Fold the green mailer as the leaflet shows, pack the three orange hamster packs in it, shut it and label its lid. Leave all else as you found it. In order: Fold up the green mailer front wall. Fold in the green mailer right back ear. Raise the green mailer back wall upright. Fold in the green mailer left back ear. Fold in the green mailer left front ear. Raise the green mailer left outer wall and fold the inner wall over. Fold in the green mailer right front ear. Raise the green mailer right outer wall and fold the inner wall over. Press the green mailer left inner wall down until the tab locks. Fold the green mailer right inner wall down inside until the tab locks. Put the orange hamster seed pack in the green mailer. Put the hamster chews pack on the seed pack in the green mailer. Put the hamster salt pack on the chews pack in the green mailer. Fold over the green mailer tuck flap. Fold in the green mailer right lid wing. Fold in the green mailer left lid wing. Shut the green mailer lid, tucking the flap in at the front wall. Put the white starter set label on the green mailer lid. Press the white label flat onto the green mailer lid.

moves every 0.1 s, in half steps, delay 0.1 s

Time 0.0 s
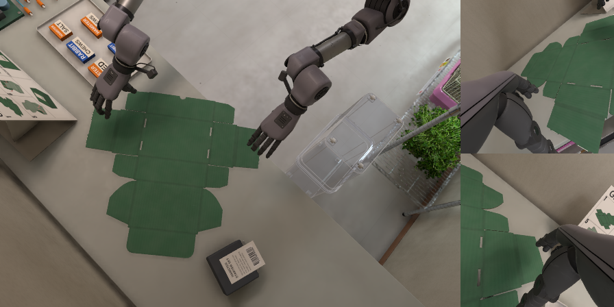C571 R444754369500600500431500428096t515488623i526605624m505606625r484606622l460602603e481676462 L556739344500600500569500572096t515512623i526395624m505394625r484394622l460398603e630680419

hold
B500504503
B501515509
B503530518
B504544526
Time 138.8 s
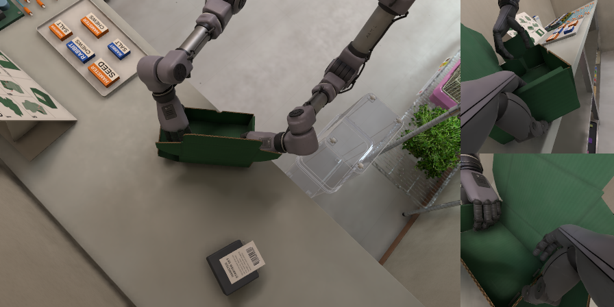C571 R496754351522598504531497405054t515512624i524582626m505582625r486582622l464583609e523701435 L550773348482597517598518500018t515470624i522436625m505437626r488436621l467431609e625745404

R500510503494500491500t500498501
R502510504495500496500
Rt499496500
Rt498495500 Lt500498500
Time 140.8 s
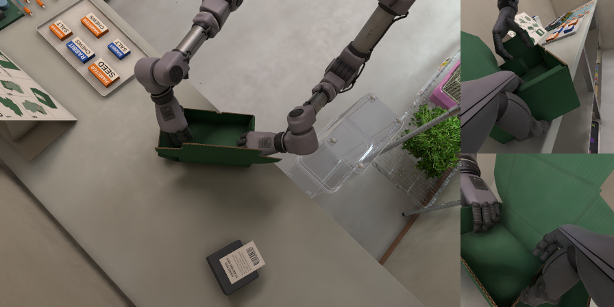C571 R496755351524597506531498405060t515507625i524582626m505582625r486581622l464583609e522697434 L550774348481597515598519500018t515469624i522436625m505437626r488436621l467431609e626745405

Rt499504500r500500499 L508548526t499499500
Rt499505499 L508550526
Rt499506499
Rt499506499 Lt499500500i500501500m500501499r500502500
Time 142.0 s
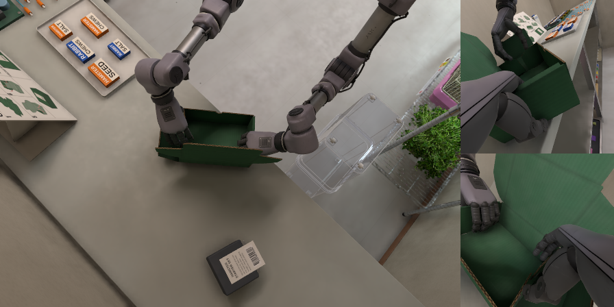C571 R496755350524597506531498405053t514514624i524582625m505582625r486582621l464583609e522698435 L550774347482597513598518499012t516467623i522441624m505440624r488443621l468432609e626746406

Rt501498500 Li500498501
Lt499501500
Li500499500m500498500
R502504511502500501500 Lt499502501i500499500
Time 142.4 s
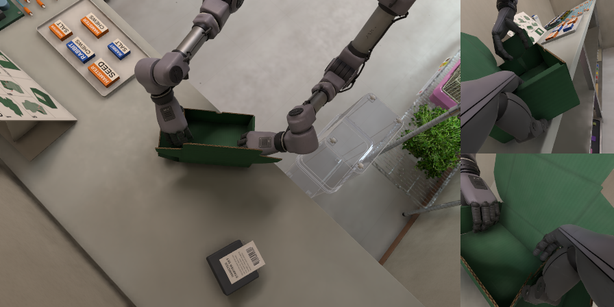C571 R496755351524597506531498405055t515512624i524582625m505582625r486582621l464583609e522699435 L550774347482597513598519500013t516468623i522439625m505440625r488443621l468432609e626746406

R503500510503500510500 L508546526t499501501
R506496509503500520500 L508544523t499498500i500501500m500501500
R507494508501498523500 L509544522t500495499i500502499l500501500
R506494505501498523500 L507542520
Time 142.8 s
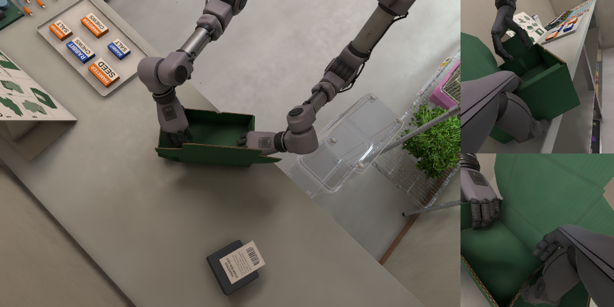C571 R496754351517598507531501405055t515512624i524582625m505582625r486582621l464583609e525703435 L550774347482597514598519500015t516468623i522438625m505438625r488443621l468432609e626745406

R507498500502496521500 Lt499497500i500501500
R507504500505496516500 Lt499498500
R505508504506498509500 Li500499500
R502510507506500502500 Lt499500500i500499500m500499500
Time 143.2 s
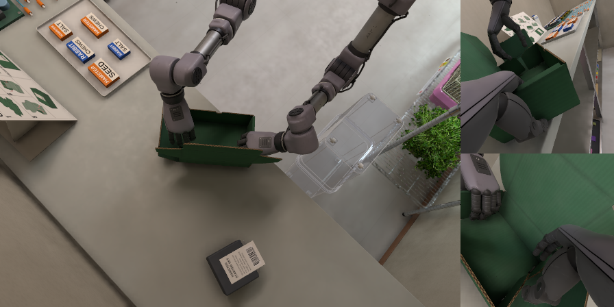C571 R496753350502600508533507406055t515512624i524582626m505582625r486582621l464583609e531705434 L550774347482597513598519499013t516467623i522440625m505439624r488443621l468433609e626745406

R502512511506500499500 Lt499501500i500498500
R502510511504500501500
R502512514504500501500r500500501 Lt499500500
Lt499496500i500502500m500501500l500501500
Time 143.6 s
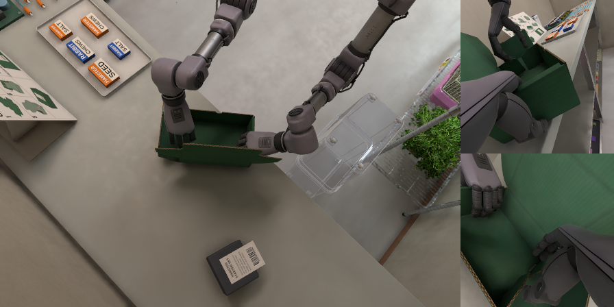C571 R496754350500599511532510406055t515512624i524582626m505582625r486582621l464583609e531704433 L550774347482597513598519500015t516468623i522438625m505439625r488443621l468433609e626745406

R503510512504500498500 Lt499494499i500503500
Rr500503501
Lt499496499i500501500
Rr500504501 Lt499498500i500499500
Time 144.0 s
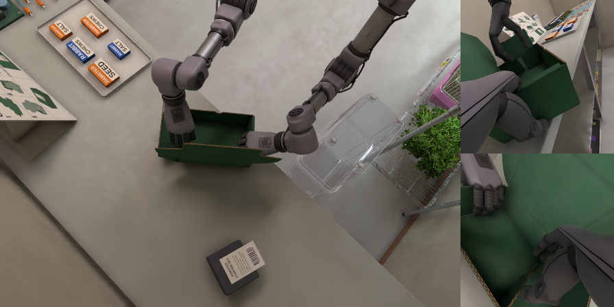C571 R496755351500599512532511406055t515512624i524582626m505582625r486580621l464583609e531704433 L550774347482597513598518499013t516468623i522440625m505439624r488443621l468433609e626745406

Rr500505501 Lt499500500i500498500m500499500
Lt499501500i500498500
R501508508500498500500 Lt499498500i500499500
R498502509497494500500r499506501 Lt499494499i500502500m500501500l500501500
R497496508494488501500 L508540519t500492498i500504499m500502500
R496496502493480502500 L507534518513500500500t500492498
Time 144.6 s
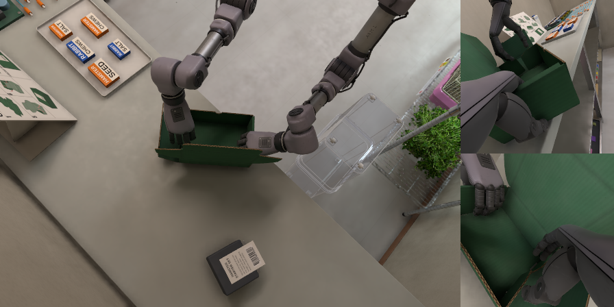C571 R496754351499599510535510407055t515512624i524582625m505582625r486583622l464583609e531705434 L550774347482597513598518499013t516467623i522440625m505439625r488443621l468434609e626745406

R495500496490478503500 L506528515t500492498m500502500r500501500l500501500
R498504493490482503500 L504520511510498500500t500492498i500501500
R499508494492488504500r500500499 L504514508508498499500t500492498i500501500l500501500
R502510497r500499499 L502508504507500500500t500491498m500501500r500502500
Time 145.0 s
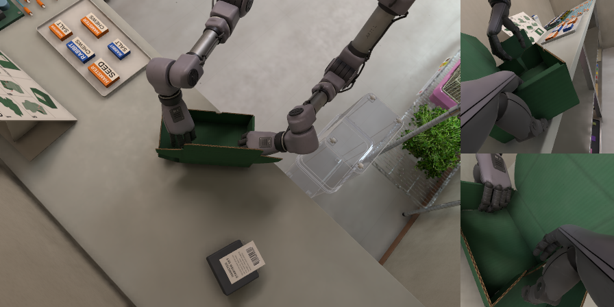C571 R494754349496600503548505412055t515512624i524582626m505582625r486585622l464583609e528702433 L550774347482597513598518500010t516467623i521443624m505441625r488443622l468434609e626745405

R502512501r500498499 L503506502i500502500r500502499l500501500
R502510504 L503506502504498501500m500502500
R501510508r500498500 Lt500491497i500503499r500502499
R503512510 Lt500490497m500502499l500501500
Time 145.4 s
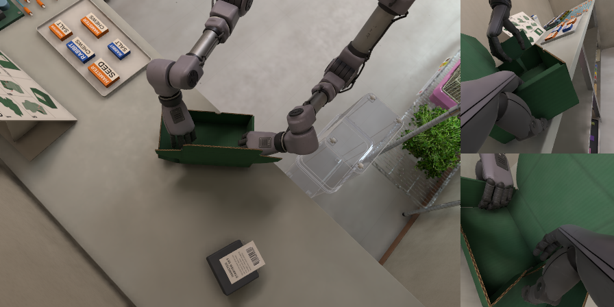C571 R494755348495600501549504413055t515512624i524582625m505582625r486584621l464583609e528701433 L550774347483597514598518499008t516466624i521443624m505443625r488443622l468435609e625745404

R503512510r500497501 Li500503499
R503512510r500497501
Lm500501500l500501500
Rr500497500
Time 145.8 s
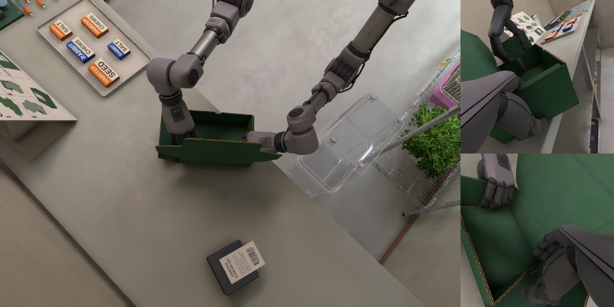C571 R494756349495600501549503413055t515512624i524582626m505582625r486583621l464583609e529703434 L550774347482597514598518499008t516466624i521443624m505443624r488443622l468435609e625745404

R502510507
hold
hold
Rr500498501 L504508505513496500500
Rr500498501 L504510511521494498500
